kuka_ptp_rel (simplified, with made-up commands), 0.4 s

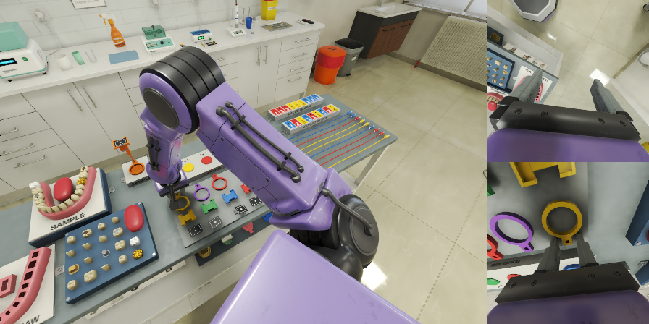R joints 128 -6 0 102 -11 -16 46, 540 -240 17, 24 -10 -97, 39 92 0, 34. L joints 161 -17 -50 107 52 -89 -29, 380 448 343, 0 0 -100, 0 100 0, 94. Torso joints 826. Base. Head -53 48. Camera 98 -62 650, 40 -53 -75, -80 -61 0

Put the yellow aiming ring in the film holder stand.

R: PTP_REL {A1 -0.08, A2 -0.11, A3 0.05, A4 -0.12, A5 0.07, A6 -0.11, A7 0.07}
R: GRIP(13.2)
L: PTP_REL {A1 -0.06, A2 0.02, A3 0.03, A4 -0.08, A5 0.02, A6 -0.02, A7 0.06}
